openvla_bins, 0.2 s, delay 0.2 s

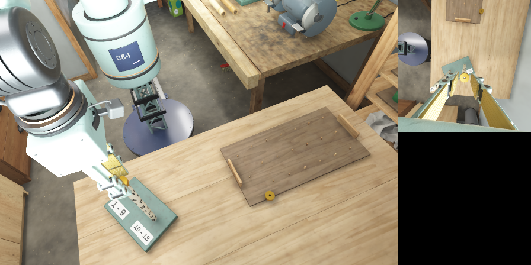R -177 107 548, 11 57 81, 31 76 -57, 40. Camera 805, -12 -57 -81

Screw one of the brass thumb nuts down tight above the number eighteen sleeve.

128 128 128 128 127 127 59
